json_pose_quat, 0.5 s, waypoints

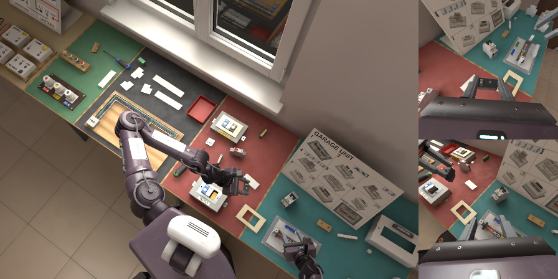R 417 -178 165, 40 58 -71, 82 -57 0, 50. L 420 81 154, 48 -54 -69, -75 -67 0, 43. Base. Camera 72 -61 1508, 26 28 -92, 75 -67 1
{"right": {"position": [0.417, -0.178, 0.165], "rotation": [0.177, -0.820, -0.427, -0.337], "gripper": 0.050}, "left": {"position": [0.420, 0.081, 0.154], "rotation": [0.159, 0.840, -0.376, 0.358], "gripper": 0.043}, "base": [0.000, 0.000, 0.000]}

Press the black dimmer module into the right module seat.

{"left": {"position": [0.327, 0.159, 0.134], "rotation": [0.232, 0.742, -0.542, 0.318], "gripper": 0.033}, "base": [0.000, 0.000, -0.001]}
